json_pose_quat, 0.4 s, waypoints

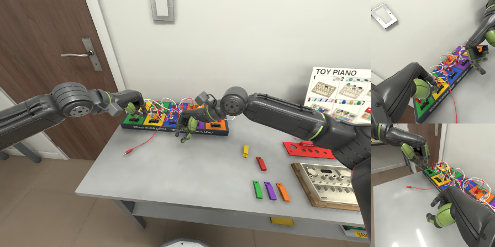R 444 61 97, -37 39 -84, 78 63 -5, 11, tips 15 29 124, 15 66 126, 7 44 74, -9 40 66, -22 39 59. L 502 209 144, 29 -21 -93, -87 34 -35, 0, tips 15 -41 124, 16 -52 126, 6 -44 69, -10 -41 61, -21 -40 55. Base. Head 6 42. Camera 105 9 469, 74 7 -67, 10 -100 0
{"right": {"position": [0.444, 0.061, 0.097], "rotation": [0.264, -0.420, -0.863, -0.099], "gripper": 0.011, "thumb": [0.015, 0.029, 0.124], "index": [0.015, 0.066, 0.126], "middle": [0.007, 0.044, 0.074], "ring": [-0.009, 0.040, 0.066], "little": [-0.022, 0.039, 0.059]}, "left": {"position": [0.502, 0.209, 0.144], "rotation": [0.061, -0.547, 0.817, -0.170], "gripper": 0.000, "thumb": [0.015, -0.041, 0.124], "index": [0.016, -0.052, 0.126], "middle": [0.006, -0.044, 0.069], "ring": [-0.010, -0.041, 0.061], "little": [-0.021, -0.040, 0.055]}, "base": [0.000, 0.000, 0.000], "head": [0.100, 0.733]}

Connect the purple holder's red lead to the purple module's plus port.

{"right": {"position": [0.433, 0.167, 0.086], "rotation": [0.294, -0.368, -0.877, -0.098], "index": [0.016, 0.066, 0.126], "ring": [-0.010, 0.040, 0.066]}, "left": {"position": [0.446, 0.251, 0.110], "rotation": [-0.025, -0.729, 0.660, -0.181], "thumb": [0.015, -0.045, 0.122], "index": [0.017, -0.047, 0.124], "middle": [0.006, -0.044, 0.068], "ring": [-0.010, -0.042, 0.061]}}
